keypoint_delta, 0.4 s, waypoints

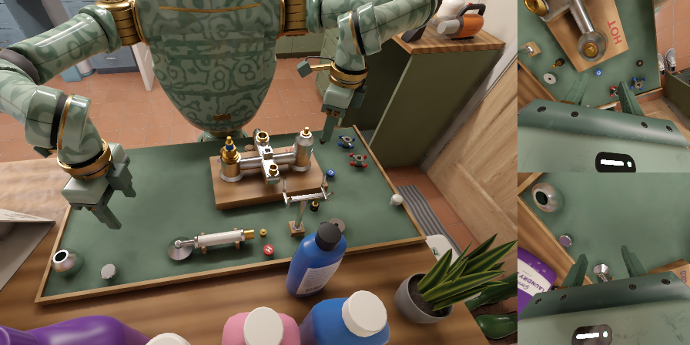R -252 436 276, 2 100 0, 8 0 100, 62. L 178 391 473, 0 100 0, 44 0 90, 54. Base. Camera 1440, 2 76 65, 100 -3 0

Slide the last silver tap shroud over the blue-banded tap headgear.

R425519450500500500500501500 L547517506501500501501500501 B500500500
